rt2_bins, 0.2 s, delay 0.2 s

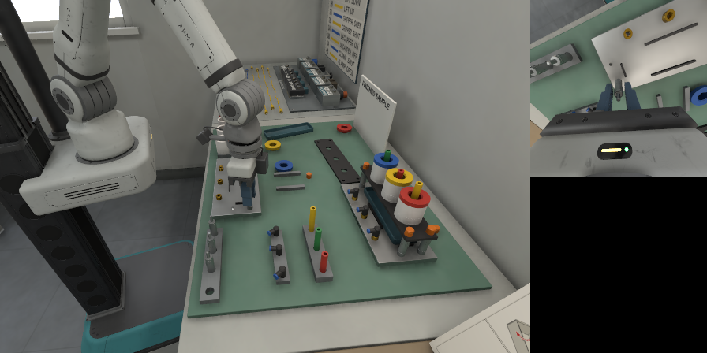R 378 -332 880, 0 0 -100, 51 86 0, 21. Base. Camera 260 -814 1302, 25 76 -59, 94 -33 -3

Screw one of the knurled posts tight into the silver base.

0 128 128 128 128 128 204 190 128 128 128
